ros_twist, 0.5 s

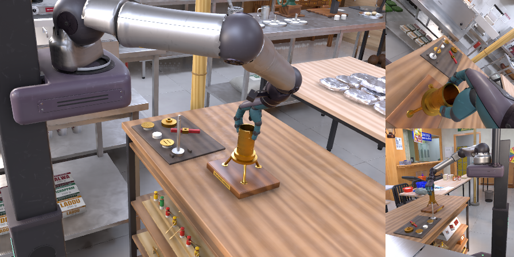R 555 -12 173, -1 -1 -100, -10 100 -1, 47, tips 15 15 124, 24 77 125, 6 77 125, -10 43 56, -22 41 51. Base. Camera -172 -894 750, 46 77 -45, 87 -49 5

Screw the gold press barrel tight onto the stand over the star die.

twist: {linear: {x: -0.001, y: -0.001, z: -0.002}, angular: {x: 0.00, y: 0.01, z: -1.65}}
gripper: {position: 0.032}
thumb: {thumb_x: -0.002, thumb_y: -0.002, thumb_z: 0.002}
index: {index_x: 0.000, index_y: 0.000, index_z: 0.000}
middle: {middle_x: 0.000, middle_y: 0.000, middle_z: 0.000}
ring: {ring_x: 0.000, ring_y: 0.000, ring_z: 0.000}
little: {little_x: 0.000, little_y: 0.000, little_z: 0.000}
cmd_vel: {linear: {x: 0.000, y: 0.000}, angular: {z: 0.000}}
